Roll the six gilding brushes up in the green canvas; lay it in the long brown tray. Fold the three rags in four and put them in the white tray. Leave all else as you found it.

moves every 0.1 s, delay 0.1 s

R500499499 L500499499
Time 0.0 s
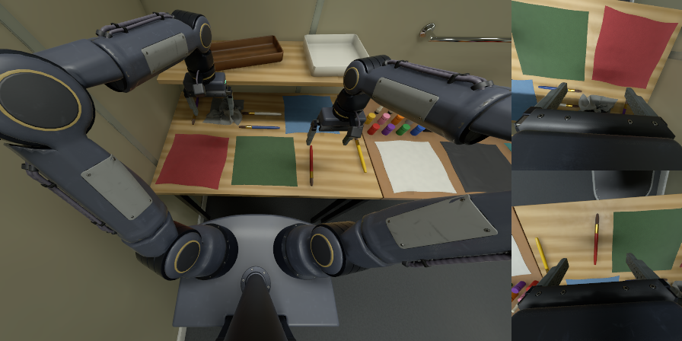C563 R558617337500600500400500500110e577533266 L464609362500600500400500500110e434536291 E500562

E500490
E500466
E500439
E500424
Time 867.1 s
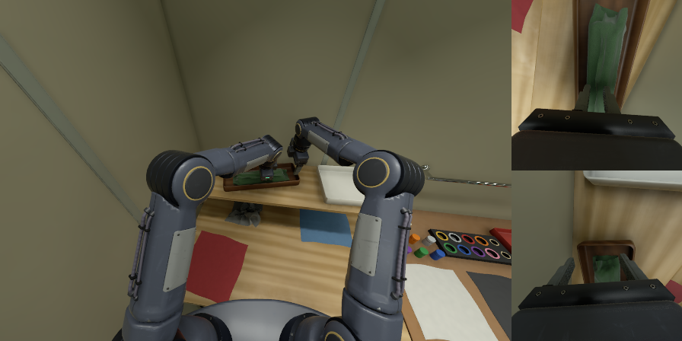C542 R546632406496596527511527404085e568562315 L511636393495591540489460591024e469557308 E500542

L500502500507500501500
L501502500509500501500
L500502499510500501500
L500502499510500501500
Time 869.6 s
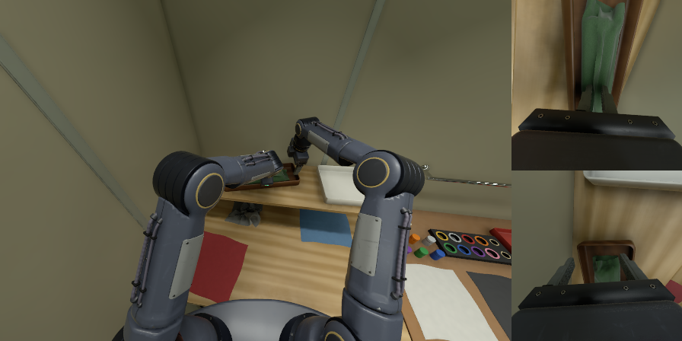C542 R546632406496596527511527404085e568562315 L511640396493581558490441580017e475555304 E500542

L499500498
hold
L499499499500500500497
hold
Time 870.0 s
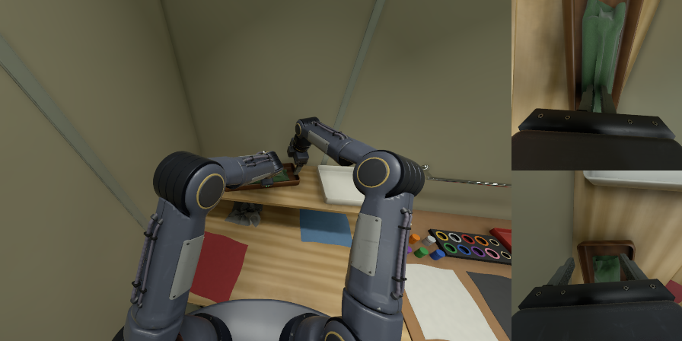C542 R546632406496596527511527404085e568562315 L510640396493581559490441580011e475555304 E500542

L499499499500500500497
hold
L499499499500500500497
hold
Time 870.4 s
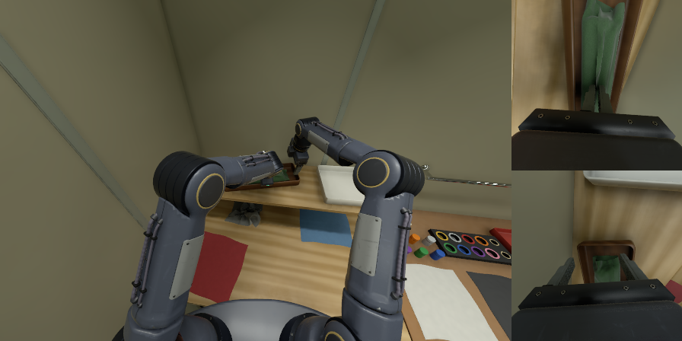C542 R546632406496596527511527404085e568562315 L510640396493581558490441580002e475555304 E500542

hold
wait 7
L500499498
L500499497
L499498496
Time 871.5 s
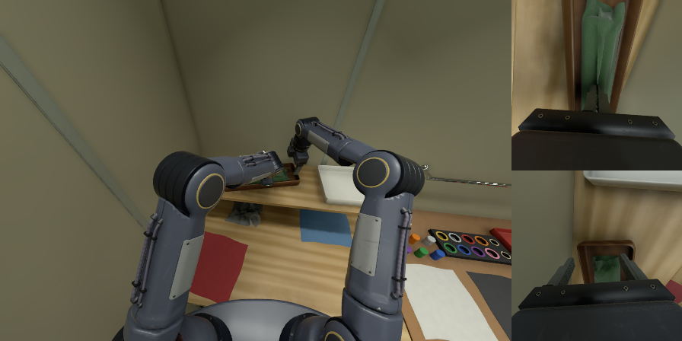C542 R546632406496596527511527404085e568562315 L511640395493581558490441580002e475555304 E500542

L499497496
L500497495
L500498494
L500499494
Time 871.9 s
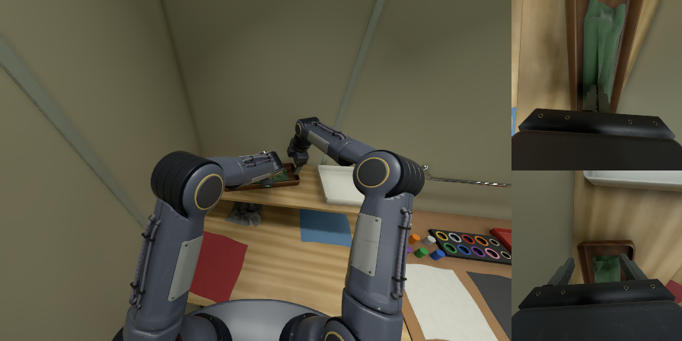C542 R546632406496596527511527404085e568562315 L511639394493581558490441580002e475554303 E500542

L500499495
L500499495
L500499495
L500499495
